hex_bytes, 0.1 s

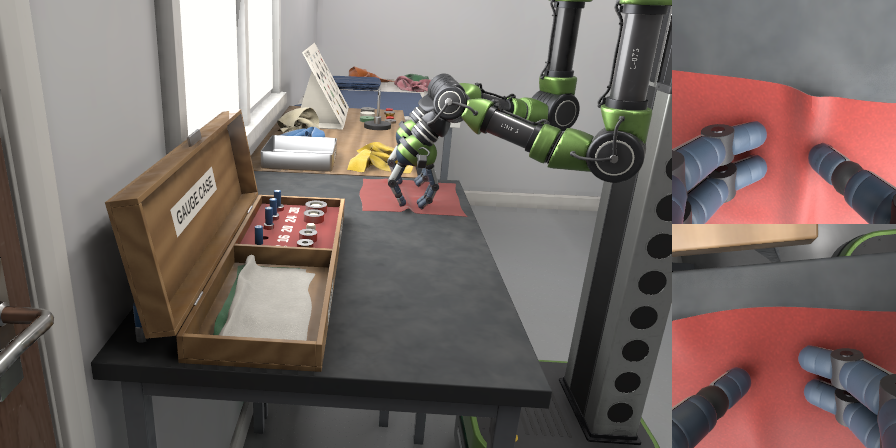R 207 446 1472, 0 100 0, 100 0 -6, 31, tips 0 -29 146, 12 18 147, -12 19 146. L 192 446 1302, 0 100 0, -100 0 6, 25, tips 0 24 145, 12 -19 146, -12 -18 146. Base. Camera 464, 1 36 93, 100 -3 0

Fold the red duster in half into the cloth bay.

7FB812800800800800CD98008008008007EE8008007F18008007EE801800800800D4F800800800800818800800813800800800800
